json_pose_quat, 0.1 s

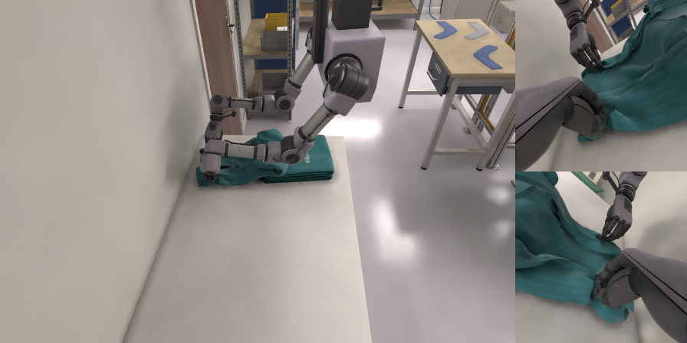R 550 -109 835, 2 8 -100, 25 97 8, 0, tips 16 44 122, 22 59 126, 5 57 125, -11 53 123, -29 53 110. L 551 102 834, 2 -8 -100, -24 97 -8, 0, tips 14 -48 120, 21 -58 125, 5 -58 125, -11 -51 121, -29 -52 109. Base. Camera 333 1216 1868, 2 -74 -67, -100 3 -6
{"right": {"position": [0.550, -0.109, 0.835], "rotation": [0.005, 0.125, 0.991, 0.041], "gripper": 0.000, "thumb": [0.016, 0.044, 0.122], "index": [0.022, 0.059, 0.126], "middle": [0.005, 0.057, 0.125], "ring": [-0.011, 0.053, 0.123], "little": [-0.029, 0.053, 0.110]}, "left": {"position": [0.551, 0.102, 0.834], "rotation": [0.007, -0.121, 0.992, -0.041], "gripper": 0.000, "thumb": [0.014, -0.048, 0.120], "index": [0.021, -0.058, 0.125], "middle": [0.005, -0.058, 0.125], "ring": [-0.011, -0.051, 0.121], "little": [-0.029, -0.052, 0.109]}, "base": [0.000, 0.000, 0.000]}

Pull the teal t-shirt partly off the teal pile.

{"right": {"position": [0.545, -0.110, 0.827], "rotation": [0.004, 0.125, 0.992, 0.028], "thumb": [0.022, 0.080, 0.099], "index": [0.019, 0.033, 0.113], "middle": [0.005, 0.044, 0.118], "ring": [-0.011, 0.050, 0.122], "little": [-0.029, 0.052, 0.110]}, "left": {"position": [0.547, 0.103, 0.827], "rotation": [0.005, -0.121, 0.992, -0.030], "thumb": [0.021, -0.078, 0.101], "index": [0.019, -0.033, 0.113], "middle": [0.005, -0.045, 0.119], "ring": [-0.011, -0.052, 0.121]}}
